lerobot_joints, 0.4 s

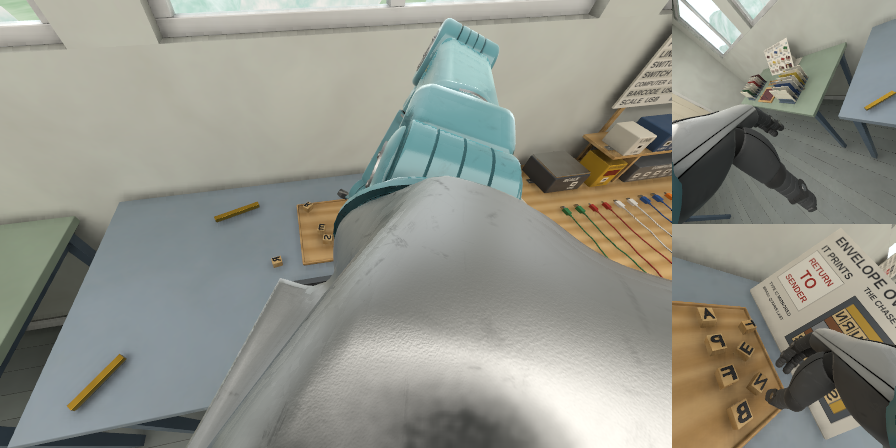R joints 12 93 -81 110 39 -62 172, 85 -589 70, -1 0 -100, -50 -86 0, 35, tips 15 22 124, 24 72 125, 7 72 125. L joints 34 50 -7 132 52 -107 37, 407 309 380, 0 0 -100, -100 0 0, 96, tips 15 12 123, 21 -106 124, 4 -106 125. Torso joints 494. Base. Head -70 51. Camera 48 -72 686, 22 -60 -77, -94 -34 0
{"right_j1.pos": 11.7, "right_j2.pos": 93.3, "right_j3.pos": -81.0, "right_j4.pos": 110.0, "right_j5.pos": 39.2, "right_j6.pos": -61.6, "right_j7.pos": 171.6, "right_grip.pos": 37, "right_thumb_x.pos": 14.7, "right_thumb_y.pos": 21.8, "right_thumb_z.pos": 124.3, "right_index_x.pos": 24.1, "right_index_y.pos": 71.9, "right_index_z.pos": 125.4, "right_middle_x.pos": 6.7, "right_middle_y.pos": 72.1, "right_middle_z.pos": 125.3, "left_j1.pos": 33.7, "left_j2.pos": 50.1, "left_j3.pos": -7.2, "left_j4.pos": 132.2, "left_j5.pos": 51.6, "left_j6.pos": -107.3, "left_j7.pos": 37.0, "left_grip.pos": 100, "left_thumb_x.pos": 15.2, "left_thumb_y.pos": 12.0, "left_thumb_z.pos": 123.1, "left_index_x.pos": 21.2, "left_index_y.pos": -105.7, "left_index_z.pos": 124.2, "left_middle_x.pos": 4.1, "left_middle_y.pos": -106.2, "left_middle_z.pos": 125.3, "t1.pos": 493.7, "forward.pos": 0.0, "left.pos": 0.0, "turn_left.pos": 0.0, "pan.pos": -69.9, "tilt.pos": 50.6}

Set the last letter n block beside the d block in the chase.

{"right_j1.pos": 11.4, "right_j2.pos": 86.9, "right_j3.pos": -80.7, "right_j4.pos": 102.4, "right_j5.pos": 38.8, "right_j6.pos": -60.8, "right_j7.pos": 170.4, "right_grip.pos": 36, "right_thumb_x.pos": 14.8, "right_thumb_y.pos": 23.2, "right_thumb_z.pos": 124.3, "right_index_x.pos": 24.1, "right_index_y.pos": 70.5, "right_index_z.pos": 125.4, "right_middle_x.pos": 6.7, "right_middle_y.pos": 70.7, "right_middle_z.pos": 125.3, "left_j1.pos": 33.6, "left_j2.pos": 50.2, "left_j3.pos": -7.1, "left_j4.pos": 132.2, "left_j5.pos": 51.7, "left_j6.pos": -107.2, "left_j7.pos": 37.0, "left_grip.pos": 100, "left_thumb_x.pos": 15.2, "left_thumb_y.pos": 12.0, "left_thumb_z.pos": 123.1, "left_index_x.pos": 21.2, "left_index_y.pos": -105.7, "left_index_z.pos": 124.2, "left_middle_x.pos": 4.1, "left_middle_y.pos": -106.2, "left_middle_z.pos": 125.3, "t1.pos": 493.6, "forward.pos": 0.0, "left.pos": 0.0, "turn_left.pos": 0.0, "pan.pos": -69.9, "tilt.pos": 50.6}
